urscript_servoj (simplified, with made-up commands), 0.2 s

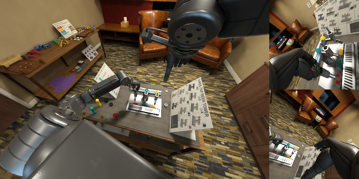R joints 149 9 -111 110 106 -67 94, 408 57 569, 0 0 -100, 100 0 0, 81, tips 13 -10 103, 18 89 104, 3 90 105, -11 90 102, -24 88 86. L joints 20 48 -27 106 46 -63 9, 517 253 227, 0 0 -100, -92 39 0, 9, tips 12 -26 105, 20 -48 106, 5 -49 106, -9 -36 47, -18 -35 43. Torso joints 928. Base. Camera 120 40 774, 56 32 -77, 49 -87 0
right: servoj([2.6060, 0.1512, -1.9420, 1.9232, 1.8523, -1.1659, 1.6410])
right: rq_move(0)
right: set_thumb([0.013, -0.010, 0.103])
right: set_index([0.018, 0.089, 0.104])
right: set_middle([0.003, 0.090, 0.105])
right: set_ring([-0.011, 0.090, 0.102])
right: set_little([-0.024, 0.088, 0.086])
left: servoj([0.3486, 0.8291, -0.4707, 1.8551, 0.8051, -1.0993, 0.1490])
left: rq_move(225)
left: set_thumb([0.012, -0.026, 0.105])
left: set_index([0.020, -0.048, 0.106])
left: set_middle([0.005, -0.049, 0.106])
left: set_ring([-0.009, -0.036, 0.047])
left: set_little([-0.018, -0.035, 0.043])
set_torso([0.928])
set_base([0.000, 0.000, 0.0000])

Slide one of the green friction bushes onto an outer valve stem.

left: servoj([0.3410, 0.8235, -0.4754, 1.8431, 0.7970, -1.0835, 0.1439])
left: rq_move(255)
left: set_thumb([0.014, -0.037, 0.102])
left: set_index([0.019, -0.041, 0.104])
left: set_middle([0.005, -0.045, 0.103])
set_base([0.000, 0.000, 0.0002])
